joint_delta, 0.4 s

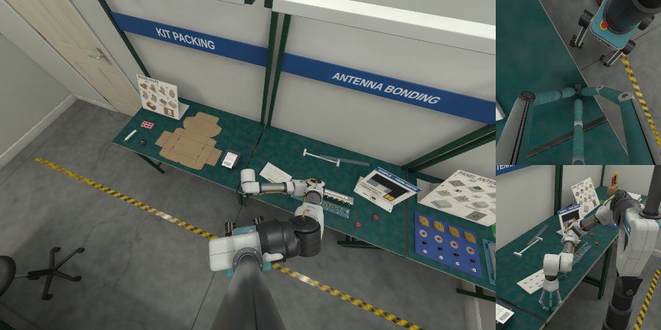R joints 38 37 -80 127 44 -96 -5, 352 -63 13, -1 0 -100, 1 100 0, 14, tips 0 -14 200, 12 7 200, -11 7 200. Torso joints 457. Base. Camera 37 -16 1160, 41 -6 -91, -16 -99 0

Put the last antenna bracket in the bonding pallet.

R500500500500499500500492t500503500i497499500m503499500
